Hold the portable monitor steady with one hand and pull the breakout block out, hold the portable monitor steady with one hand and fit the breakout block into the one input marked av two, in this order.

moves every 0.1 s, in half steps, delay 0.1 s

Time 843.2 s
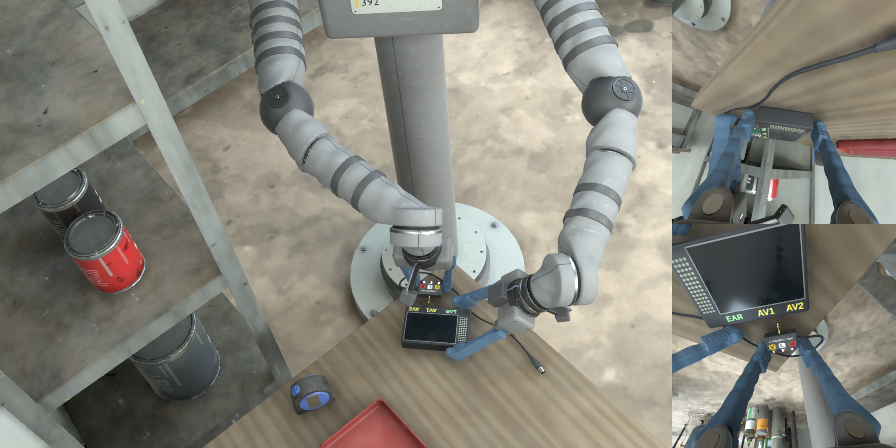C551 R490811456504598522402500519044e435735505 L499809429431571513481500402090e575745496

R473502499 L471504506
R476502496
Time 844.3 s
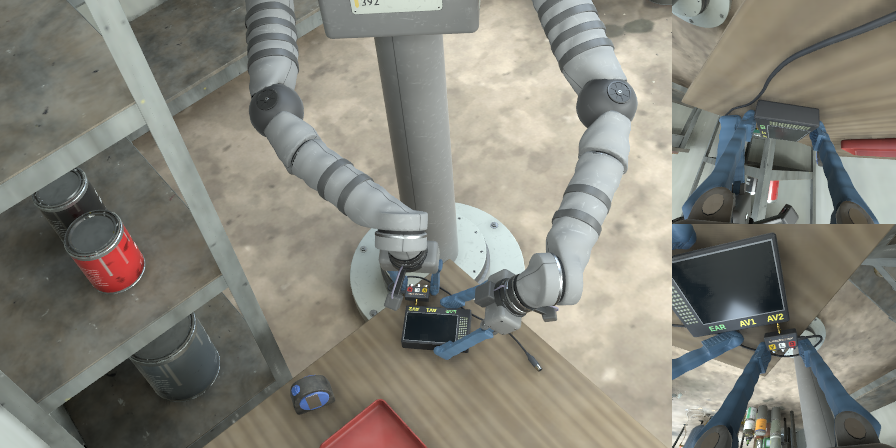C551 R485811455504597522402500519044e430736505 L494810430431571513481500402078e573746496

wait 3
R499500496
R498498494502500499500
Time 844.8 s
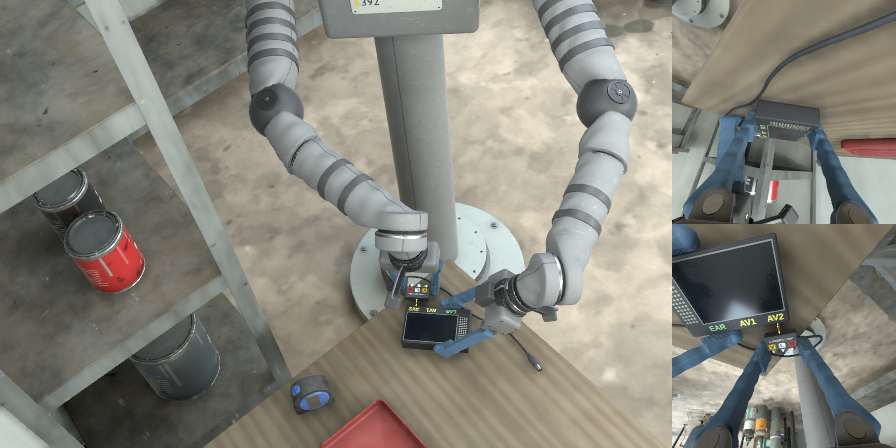C551 R485811455504597522402500519044e430736505 L494810430431571513481500402078e573746496

R497498490
R497498488
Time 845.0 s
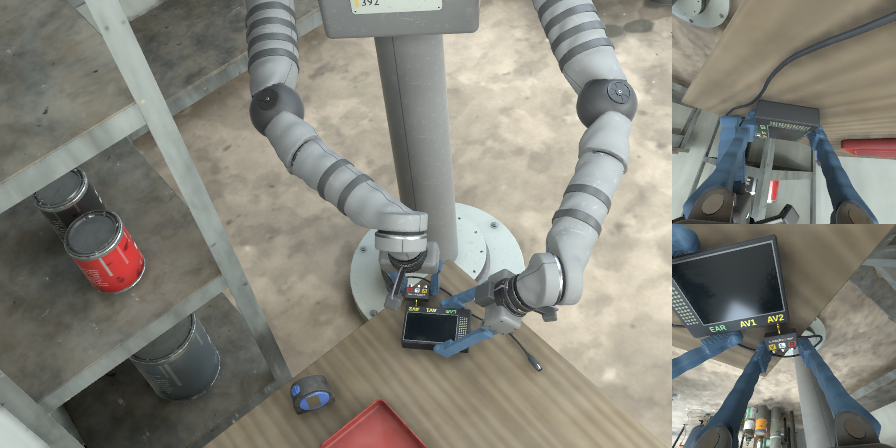C551 R484811455504597522402500519044e430735505 L494810430431571513481500402078e573746496

R496500487 L500500500500502500500
R496500485 L501500502
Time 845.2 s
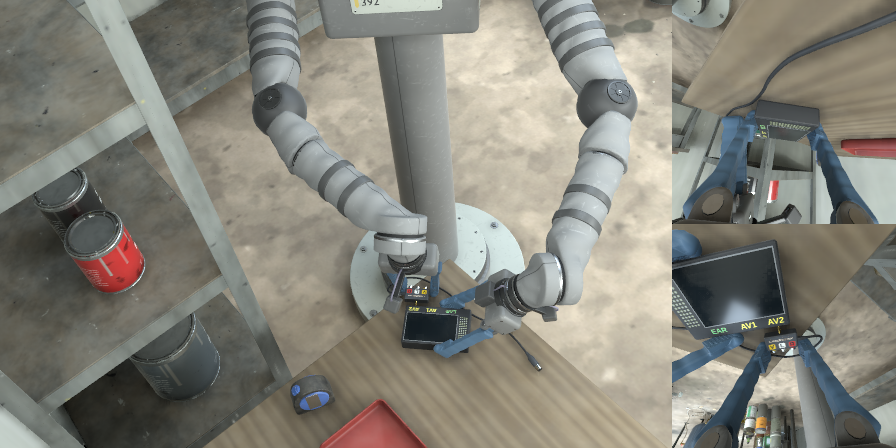C551 R484811454505597523402500519044e432735505 L494810430431571513481500402078e573746496

R495500483499500502500 L499500502502504499500
R493498483
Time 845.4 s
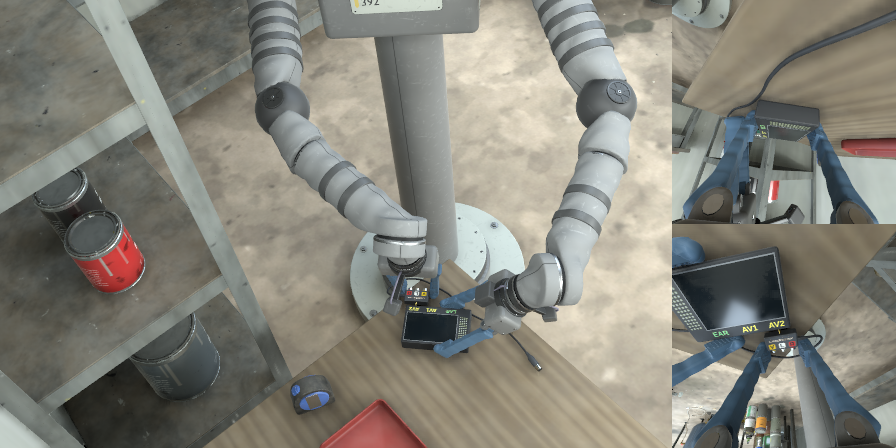C551 R484811453505597523402500519044e433735505 L494810430431571513481500402078e573746496

R493498483 L499500504502506499500
R494498485498500501500 L500502506
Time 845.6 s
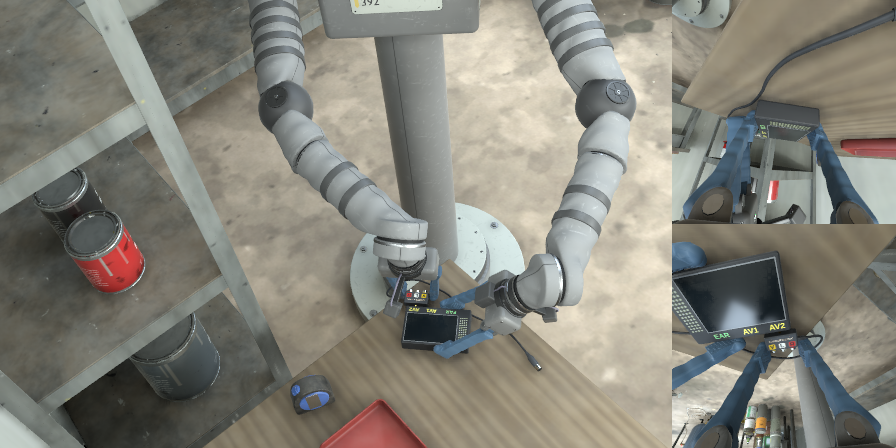C551 R484811452504597523402500519044e435735505 L494810429431571514481500402078e572746495

R494498485 L500502508502508499500
R492498486496500501500 L499502511502510499500
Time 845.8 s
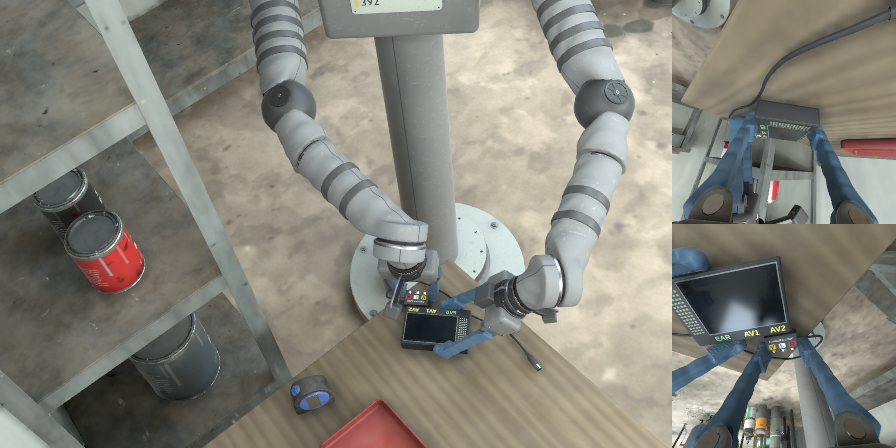C551 R484811451504597523402500519044e436734505 L494810429431571514481500402078e572746495

R492498486 L499502511502512499500
R492496486 L497502513502512499500
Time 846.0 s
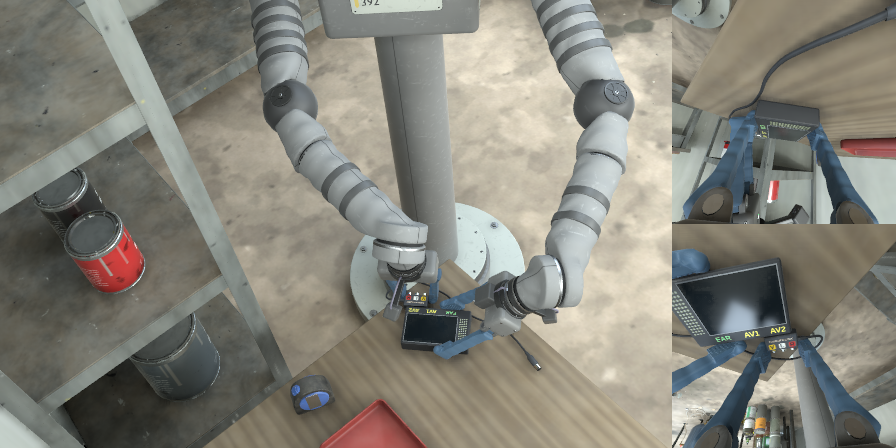C551 R484811451504597523402500518044e437734505 L494810429431571514480500402078e571746495

R492496486497502503500 L497502513502514499500
hold
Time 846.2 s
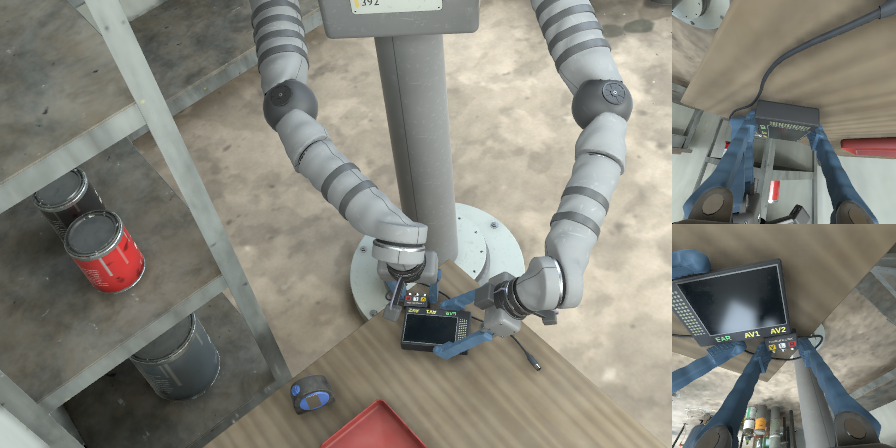C551 R483811450504597523402500518044e437734505 L494810429431571514479500402078e570745495

R496498493498500501500 L501502510502506499500
R497498497500500500500 L501502510502502499500
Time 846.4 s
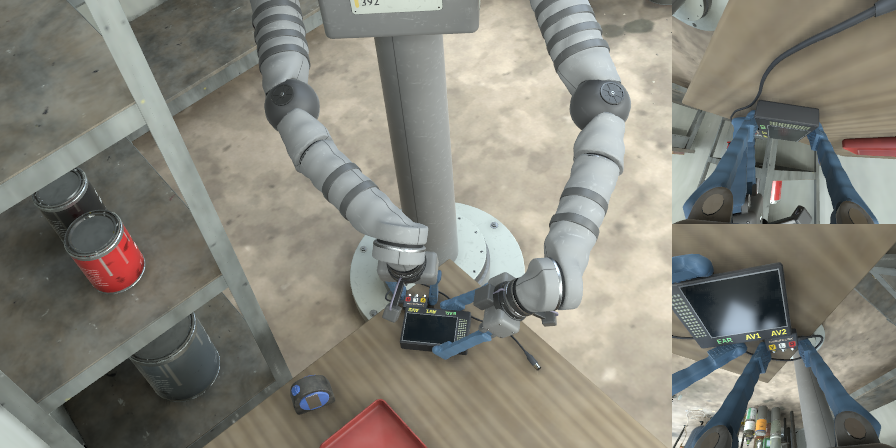C551 R483811450504597522402499519044e437734505 L494809429431571515478500402078e569745494

R501498502 L502500508502500499500
R504498505501500498500 L502500506500498500500
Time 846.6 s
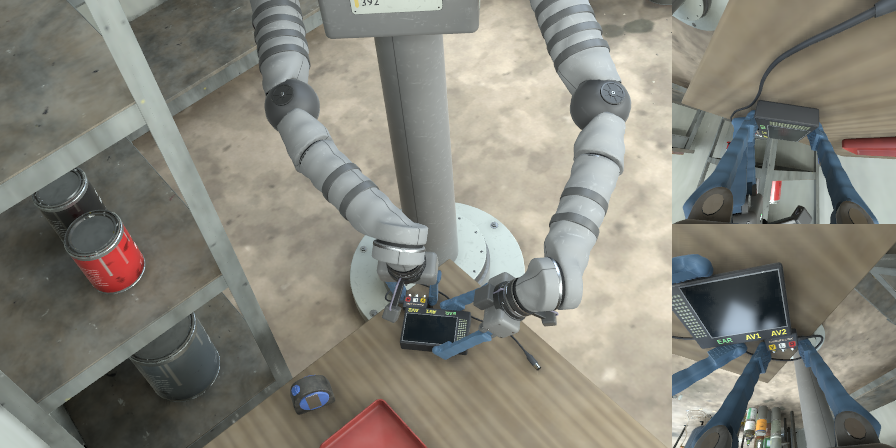C551 R483811450504597522402499519044e438734505 L494810429431571515479500402078e570745495

L501498504
hold
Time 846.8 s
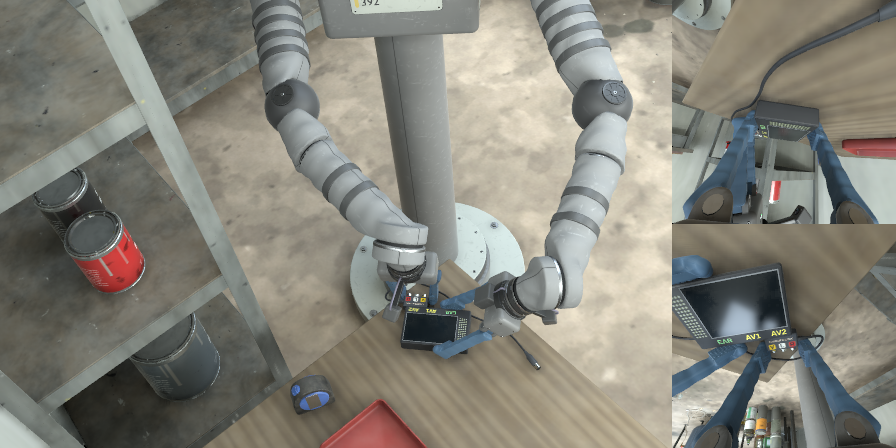C551 R483811450504597523402500519044e437734505 L494810429431571515479500402078e571745495

hold
hold
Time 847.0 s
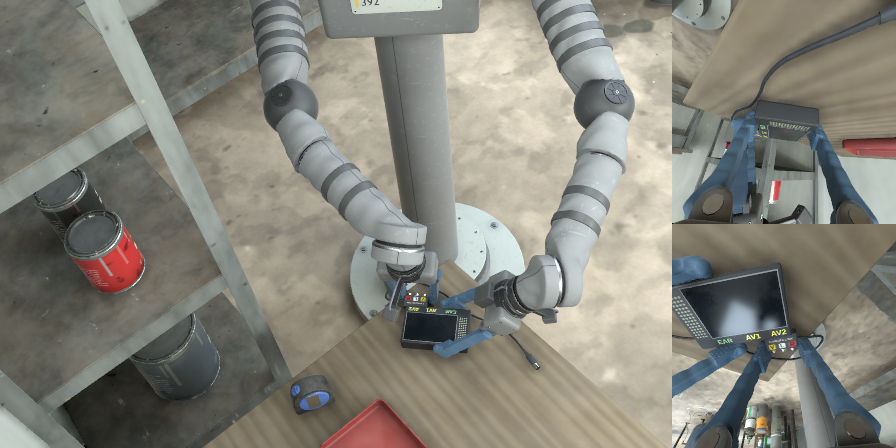C551 R484811450505597523402500519044e437734505 L494810430431571514479500402078e572746495

R501500502
L499500498
hold
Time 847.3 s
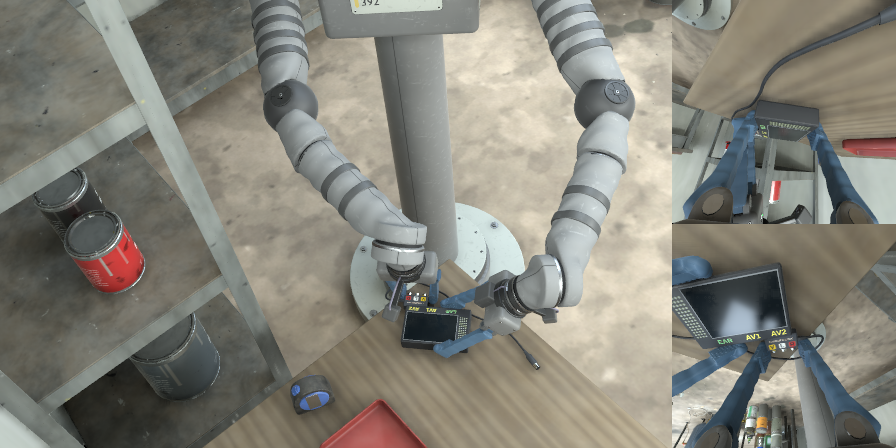C551 R484811450505597523402500519044e437734505 L494809430431571514479500402078e572746495

hold
R500500500498500501500
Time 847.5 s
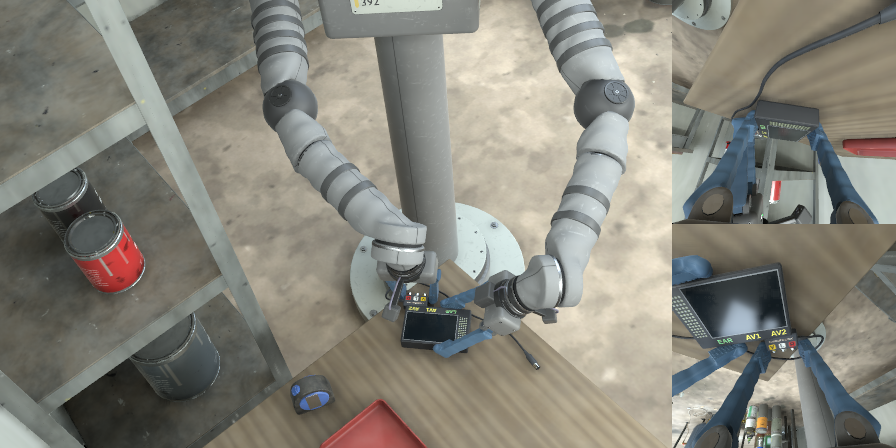C551 R484811450505597523402500519044e436734505 L494810430431571515479500402078e571746495

R499500498498502501513 L500500500500500500522
hold
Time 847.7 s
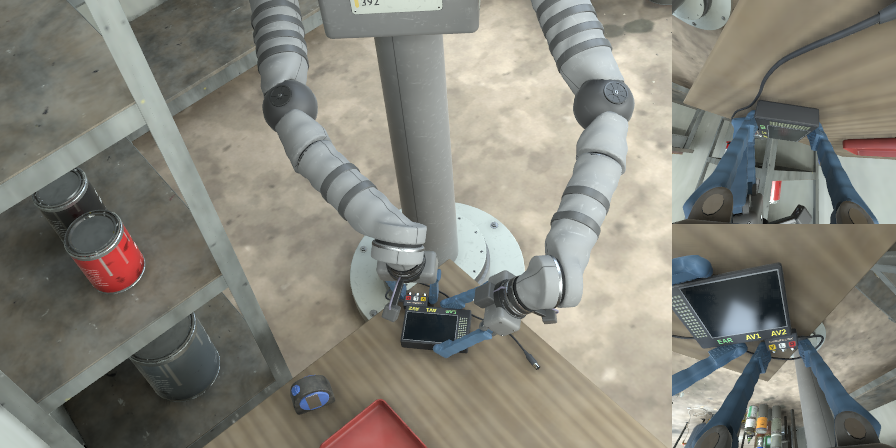C551 R484811450505597523402500519044e436734505 L494810430431571515479500402078e571746495

hold
hold
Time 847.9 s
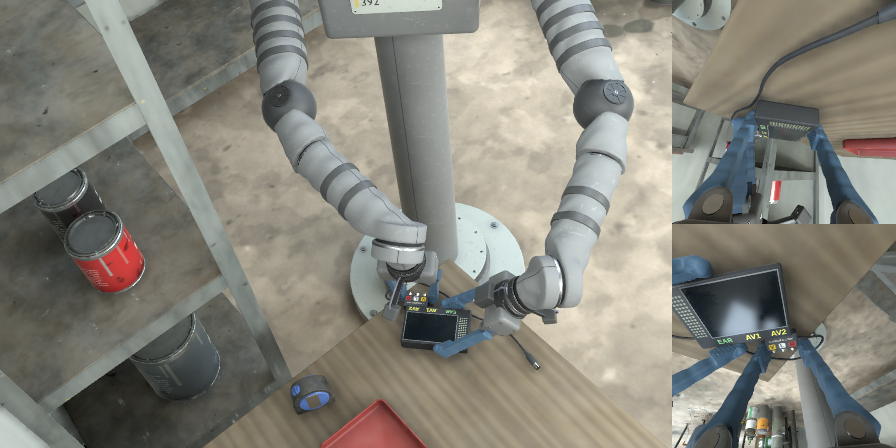C551 R484811450505597522402500520044e436734505 L494810430431571515479500402078e571746495

hold
R500500500
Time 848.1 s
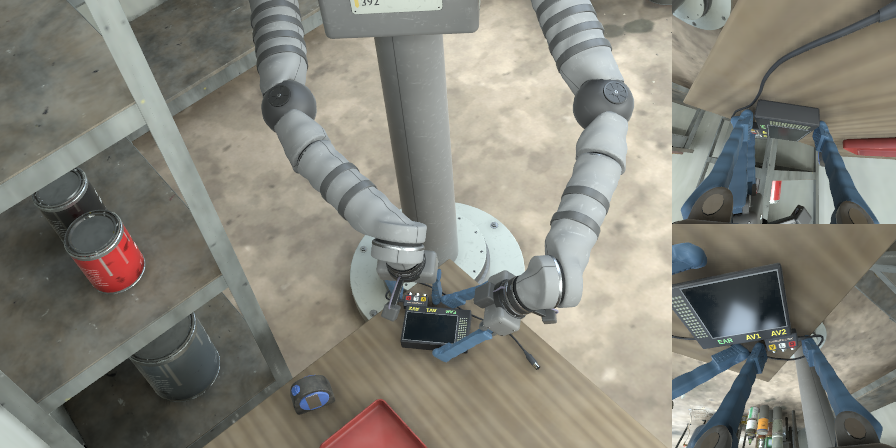C551 R484811450505597522402500520057e436734505 L494809430431571515479500402100e571746495

R501498502 L502498499
R503488512 L513484496
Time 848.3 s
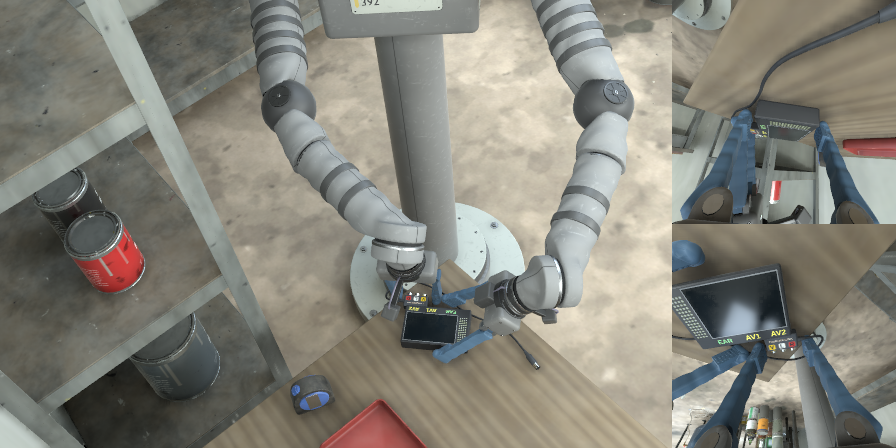C551 R484811450505597522402500520057e436734505 L494810430431571515479500402100e571746495

R503474520 L529466494
R504446522 L543442490
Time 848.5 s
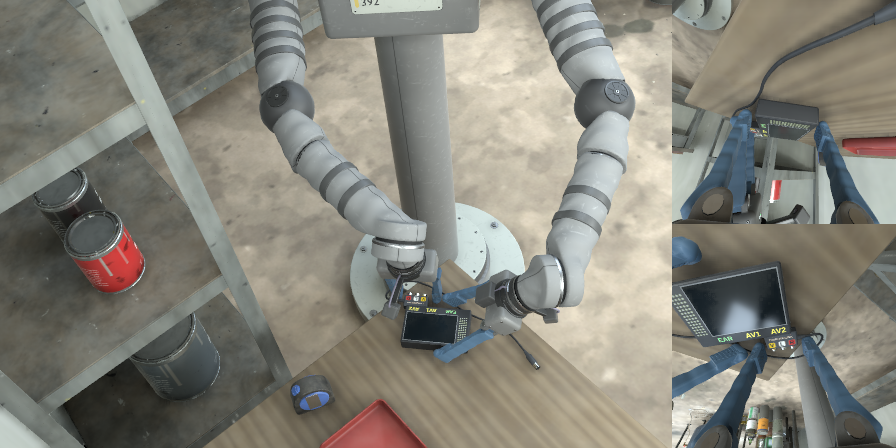C551 R484810451505597522402500520057e435734505 L495808429431571515479500402100e572745495

R503420520 L549422489e544468500
R502402514 L547404489
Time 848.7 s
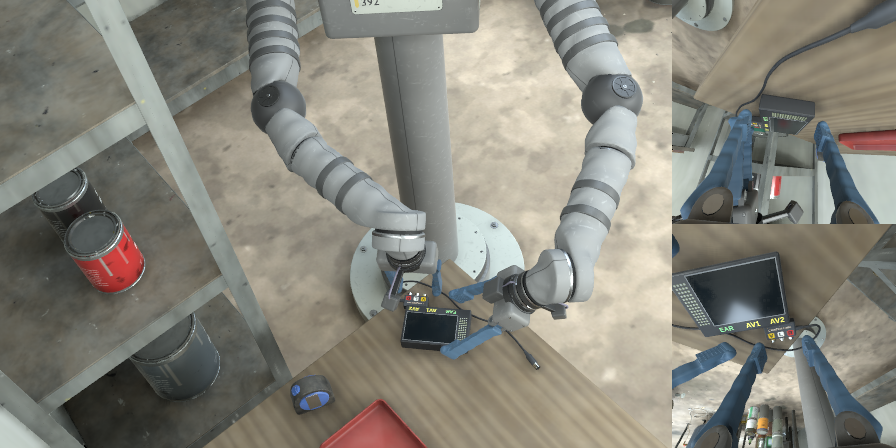C551 R484806453505598522402500520057e431733505 L499804429431571514479500402100e574743495

R501396512 L541398491
R501408510 L531410493
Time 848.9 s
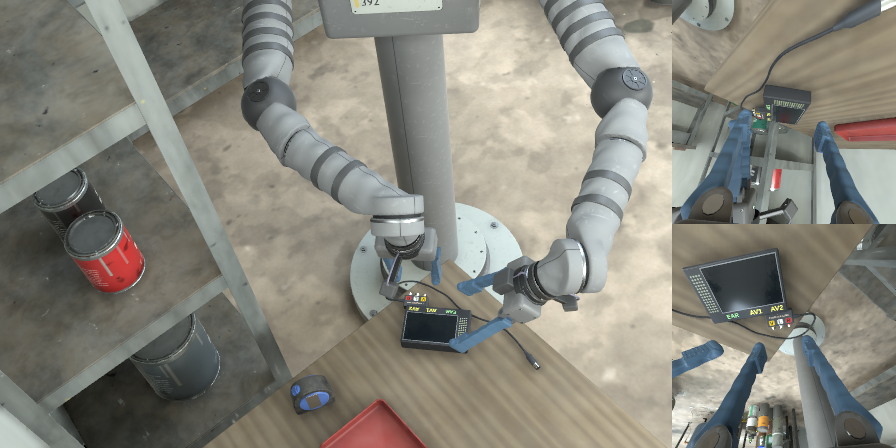C551 R484798454505598521402500520057e428730504 L503796428431571514479500402100e578740495

R502426508 L522430496
R502454506 L512458499
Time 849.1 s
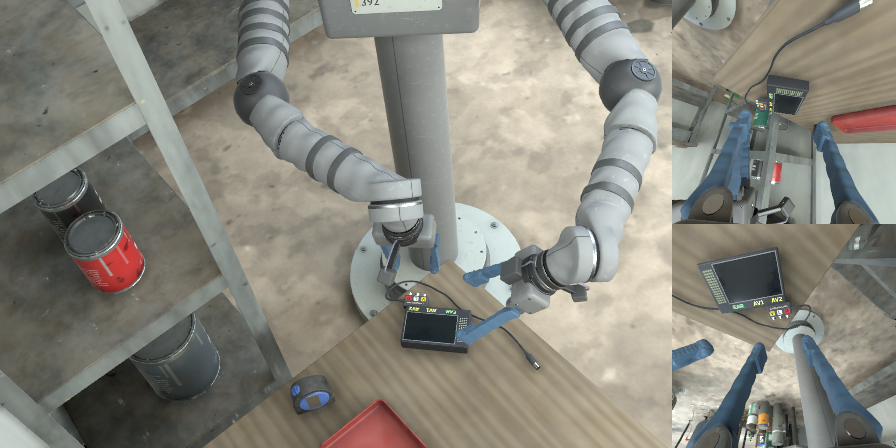C551 R484791455505598521402501520057e426726503 L505789427431571514479500402100e581737495

hold
hold
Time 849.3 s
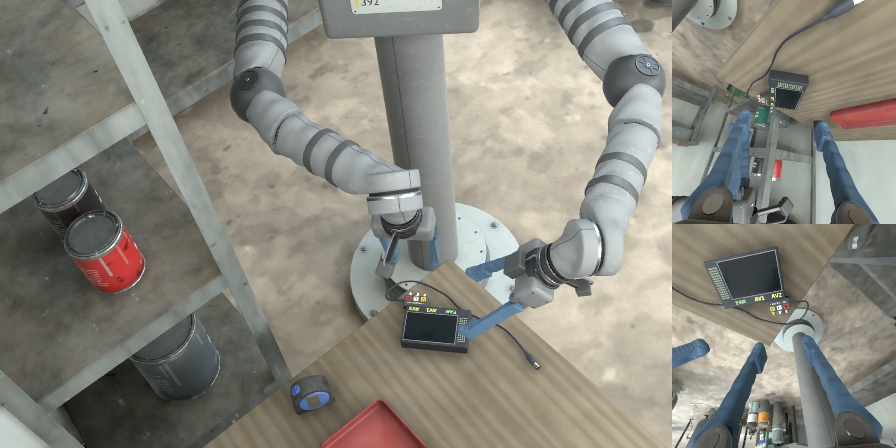C551 R485787455505597522402500520057e425723503 L506785427431571514479500402100e583735495

R500498500
L500498500
